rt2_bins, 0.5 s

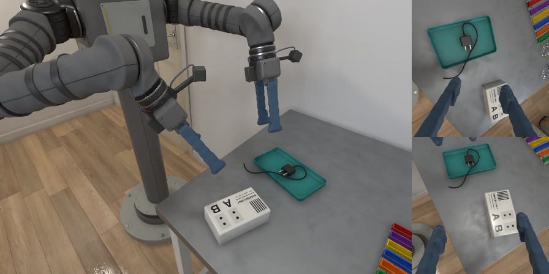R 644 -133 192, 27 45 -85, 94 -32 13, 121. L 682 66 199, 34 -10 -94, 76 -56 33, 68. Camera 934 -385 511, -60 54 -59, 68 74 -2

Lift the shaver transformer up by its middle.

0 173 122 81 120 145 132 13 157 173 63 130 162 184 136
